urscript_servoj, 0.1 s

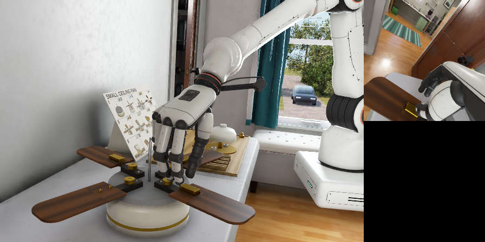R joints -31 13 109 36 28 -65, 549 393 166, 5 7 -100, 57 82 9, 29, tips 21 41 177, 34 91 178, 9 91 177, -14 57 94, -31 56 85. Torso joints 416. Base. Camera 497 1046 432, 9 -97 -23, -99 -10 5
servoj([-0.5431, 0.2343, 1.9029, 0.6237, 0.4835, -1.1402])
rq_move(201)
set_thumb([0.021, 0.041, 0.177])
set_index([0.034, 0.091, 0.178])
set_middle([0.009, 0.091, 0.177])
set_ring([-0.014, 0.057, 0.094])
set_little([-0.031, 0.056, 0.085])
set_torso([0.416])
set_base([0.000, 0.000, 0.0000])

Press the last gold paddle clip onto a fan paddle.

servoj([-0.5430, 0.2353, 1.9028, 0.6269, 0.4826, -1.1430])
rq_move(202)
set_thumb([0.021, 0.041, 0.176])
set_little([-0.030, 0.056, 0.085])
